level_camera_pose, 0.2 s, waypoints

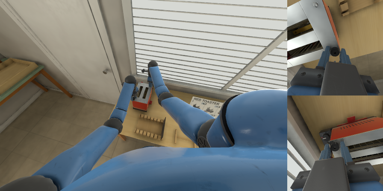R 71 711 615, 0 100 0, -34 0 -94, 31. L -91 715 458, 0 100 -1, -71 0 -70, 31. Base. Camera 914, 0 83 56, 100 0 0
R518678404500600500466500406031 L477679364500600499429500430031 B500500500

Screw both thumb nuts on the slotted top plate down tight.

R518678404500600500466500406000 L477679364500600499429500430000
